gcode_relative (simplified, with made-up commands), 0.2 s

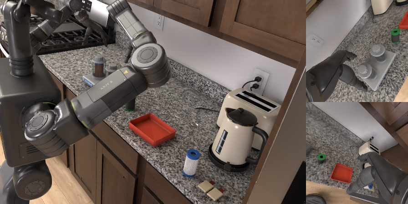R 433 54 1271, 0 0 -100, 100 0 0, 96, tips 15 -12 123, 21 106 124, 4 106 125, -13 107 122, -28 104 102. L 438 535 1159, -1 -5 -100, -96 30 0, 96, tips 15 12 123, 21 -106 124, 4 -106 125, -13 -107 122, -28 -104 102. Base. Camera -110 -849 1702, 50 70 -51, 85 -52 11

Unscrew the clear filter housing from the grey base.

T1 G91 G1 X0.3 Y-0.1 Z-0.1
T2 G91 G1 X11.1 Y0.0 Z2.6 A0.8 B-0.1 C-4.2 S96.0
